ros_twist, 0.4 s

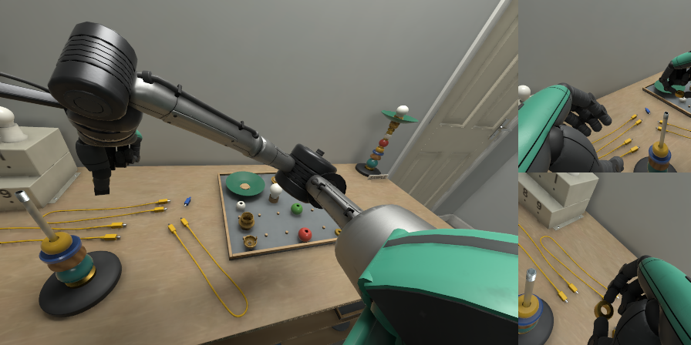R 515 -45 243, 2 16 -99, 99 -14 0, 9, tips 18 29 106, 18 62 108, 6 45 66, -10 42 59, -21 40 53. L 563 209 326, -22 -57 -79, -73 63 -26, 39, tips 15 -20 124, 21 -74 125, 4 -74 125, -12 -75 122, -27 -77 109. Base. Head -41 24. Camera 172 -60 474, 58 -60 -55, -64 -76 15

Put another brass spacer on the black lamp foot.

right_twist: {linear: {x: 0.019, y: 0.190, z: 0.056}, angular: {x: 0.02, y: -0.01, z: 0.30}}
right_gripper: {position: 0.000}
right_thumb: {thumb_x: 0.001, thumb_y: 0.006, thumb_z: -0.002}
right_index: {index_x: 0.001, index_y: -0.006, index_z: -0.003}
right_middle: {middle_x: 0.000, middle_y: 0.000, middle_z: -0.005}
right_ring: {ring_x: 0.000, ring_y: 0.002, ring_z: -0.005}
right_little: {little_x: -0.001, little_y: 0.002, little_z: -0.004}
left_twist: {linear: {x: 0.000, y: 0.000, z: 0.000}, angular: {x: 0.00, y: 0.00, z: 0.00}}
left_gripper: {position: 0.039}
left_thumb: {thumb_x: 0.000, thumb_y: 0.000, thumb_z: 0.000}
left_index: {index_x: 0.000, index_y: 0.000, index_z: 0.000}
left_middle: {middle_x: 0.000, middle_y: 0.000, middle_z: 0.000}
left_ring: {ring_x: 0.000, ring_y: 0.000, ring_z: 0.000}
left_little: {little_x: 0.000, little_y: 0.000, little_z: 0.000}
cmd_vel: {linear: {x: 0.000, y: 0.000}, angular: {z: 0.000}}
head: {pan: 0.00, tilt: 0.00}
